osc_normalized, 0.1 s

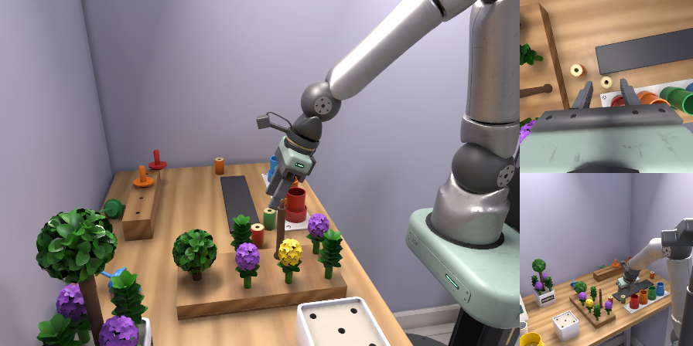R 491 -47 78, 39 -4 -92, -10 -100 0, 50. Base. Camera 648 626 462, -17 -89 -43, -98 18 1

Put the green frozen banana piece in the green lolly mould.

[0.006, -0.001, -0.051, 0.000, 0.000, 0.000, 0.08, 0.000, 0.000, 0.000]
